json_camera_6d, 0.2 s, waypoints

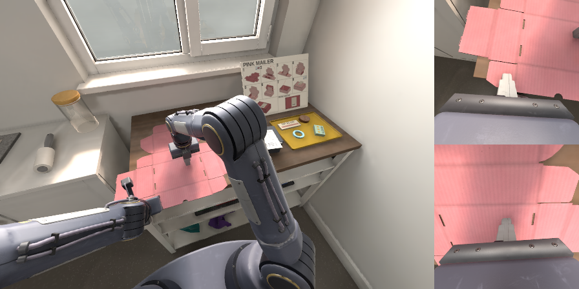R -130 77 722, 0 68 73, 93 -27 26, 0. L -245 216 587, -20 21 96, 93 -28 25, 0. Base. Head -18 47. Camera 1356, 0 -68 -73
{"right": {"position": [-0.130, 0.077, 0.722], "rotation": [-0.375, -0.680, 0.630, 0.927, -0.274, 0.256], "gripper": 0.000}, "left": {"position": [-0.245, 0.216, 0.587], "rotation": [-0.317, -0.939, 0.137, 0.928, -0.276, 0.252], "gripper": 0.000}, "base": [0.000, 0.000, 0.000], "head": [-0.314, 0.819]}

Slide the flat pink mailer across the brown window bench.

{"right": {"position": [-0.129, 0.084, 0.728], "rotation": [-0.373, -0.677, 0.634, 0.928, -0.270, 0.257], "gripper": 0.000}, "left": {"position": [-0.229, 0.218, 0.575], "rotation": [-0.303, -0.941, 0.150, 0.934, -0.262, 0.243], "gripper": 0.000}, "base": [0.000, 0.000, 0.000], "head": [-0.311, 0.819]}
